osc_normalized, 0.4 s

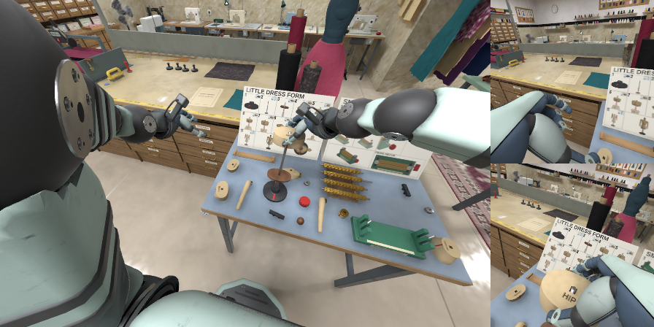R 526 5 309, 0 57 -82, 100 1 1, 52, tips 12 7 104, 18 71 105, 4 72 105, -11 71 102. L 484 262 320, 51 -50 -70, -71 -71 -1, 45, tips 12 0 102, 12 -79 102, 5 -36 62, -8 -34 55. Base. Head 15 49. Camera 129 21 614, 64 18 -75, 27 -96 0

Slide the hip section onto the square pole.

[0.000, 0.000, -0.395, 0.000, 0.000, 0.000, 0.08, 0.002, 0.027, -0.007, -0.004, -0.015, 0.000, 0.005, -0.008, 0.000, 0.000, 0.000, 0.000, 0.000, 0.000, 0.000, 0.000, 0.000, 0.000, -0.13, 0.000, 0.000, 0.000, 0.000, 0.000, 0.000, 0.000, 0.000, 0.000, 0.000, 0.000, 0.000, 0.000, 0.000, 0.000, 0.000, 0.000]
